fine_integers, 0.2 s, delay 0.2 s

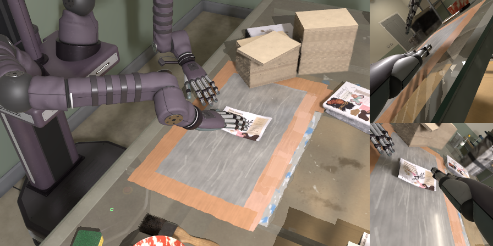R 720 -72 887, 3 6 -100, 41 91 7, 32, tips 61 118 83, 27 159 110, 4 170 116, -18 161 111, -42 136 97. L 518 219 763, 31 -23 -92, -73 57 -39, 32, tips 61 -118 83, 27 -160 110, 5 -171 116, -19 -162 111, -41 -136 96. Camera 1140 -850 1748, -40 63 -66, 87 49 -6
71985,-7186,88671,6540,30543,1074,3171,6103,11809,8290,2716,15916,11030,398,17044,11600,-1818,16135,11096,-4169,13592,9651,51770,21890,76323,-12763,26185,-5174,3183,6125,-11842,8289,2699,-15958,10980,458,-17091,11616,-1870,-16175,11106,-4130,-13595,9581

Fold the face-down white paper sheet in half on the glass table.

73576,-8925,90064,6841,30537,740,3147,6182,11809,8305,2723,15912,11046,399,17021,11652,-1809,16132,11100,-4175,13589,9654,50529,21961,82086,-12763,26184,-5177,3148,6156,-11844,8290,2694,-15956,10984,456,-17088,11621,-1883,-16099,11082,-4124,-13599,9576
